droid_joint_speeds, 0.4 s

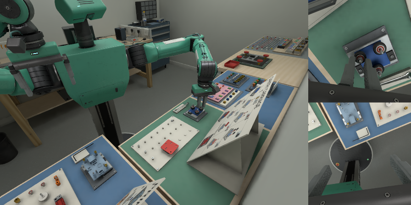R joints 125 46 -79 121 -49 106 -97, 363 -177 341, 0 0 -100, 0 -100 0, 110. L joints 115 83 -116 122 91 -86 14, 441 429 56, 1 -1 -100, -42 -91 0, 17. Torso joints 557. Camera 891 -115 556, -71 40 -58, 52 85 -5

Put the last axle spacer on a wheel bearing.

[0.00, 0.00, 0.00, 0.00, 0.00, 0.00, 0.00, 0.00, 0.20, -0.09, -0.08, 0.09, 0.12, -0.07, -0.15, 0.85, 0.001]
